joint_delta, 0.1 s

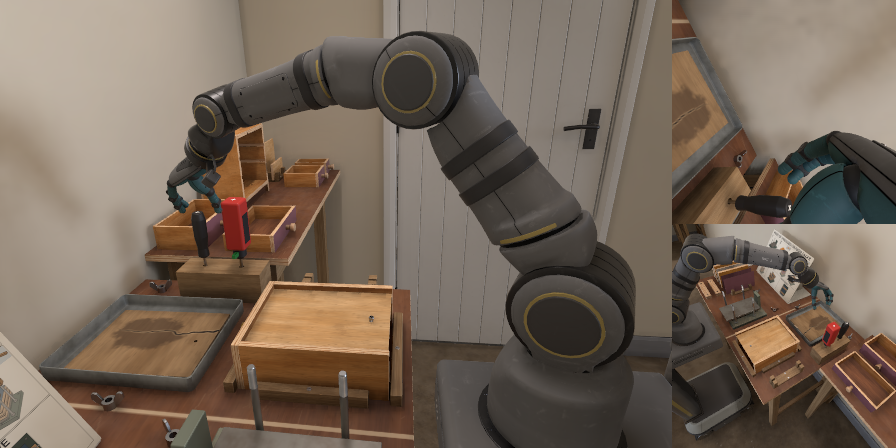R joints 26 30 1 73 -12 33 -22, 587 -279 247, -3 -44 -90, 100 -8 0, 57, tips 13 6 105, 17 75 106, 4 76 105. Torso joints 529. Base. Camera 228 387 479, 15 -92 -36, -99 -15 -4

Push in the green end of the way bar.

R501506470615478378524503t500496499i500502499m500502500 B500500500
